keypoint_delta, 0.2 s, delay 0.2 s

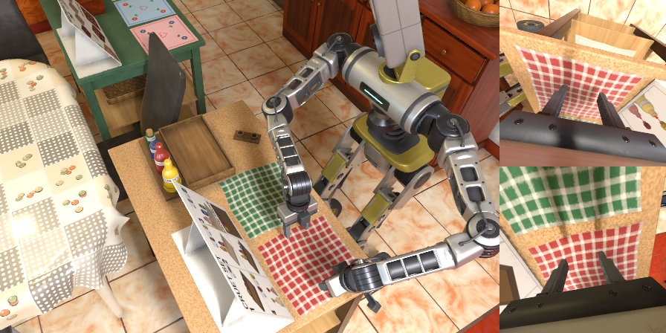R 146 1123 657, 5 99 -9, 88 0 47, 56. L 236 1122 490, -20 91 36, -88 0 -48, 56. Base. Camera 1181, 0 78 63, 100 0 0

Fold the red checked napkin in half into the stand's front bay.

R504519503499500499499500499 L503519501500500501500500500 B500500500
